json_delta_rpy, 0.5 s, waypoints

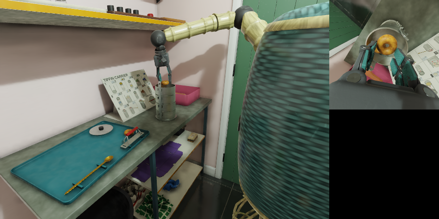R 656 -433 256, -4 -20 -98, 94 32 -11, 48. Base. Camera 192 504 471, 42 -83 -37, -90 -44 -3

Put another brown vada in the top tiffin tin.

{"arm": {"position": {"x": -2.0, "y": 2.4, "z": -24.5}, "rotation": {"roll": -0.1, "pitch": -0.1, "yaw": 0.1}, "grip": 0.41}, "base": {"forward": 0.2, "left": 0.0, "turn_left": 0.0}}
